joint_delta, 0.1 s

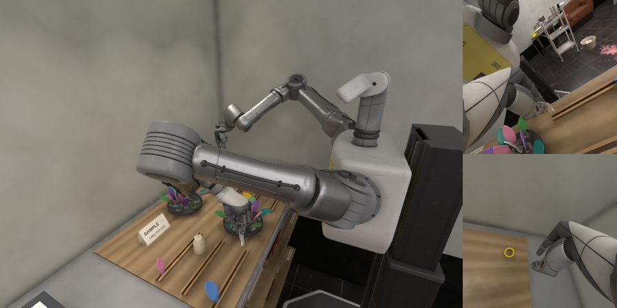R joints 112 64 -113 113 70 -69 106, 696 -260 203, 0 -1 -100, 86 -50 0, 7, tips 16 34 135, 16 67 136, 7 48 80, -11 44 71. L joints 108 59 -124 113 -36 77 44, 368 187 119, -15 0 -99, 99 3 -15, 0, tips 17 -41 134, 18 -56 136, 7 -48 70, -11 -45 62. Torso joints 628. Base. Camera 101 726 641, 44 -81 -38, -88 -47 -3

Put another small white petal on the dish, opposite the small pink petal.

R500500500500500500500499t500500500i500500500m500500499r500500500 L523501519480550506539501t500493498i501507497m500500500r500501501 B500500500
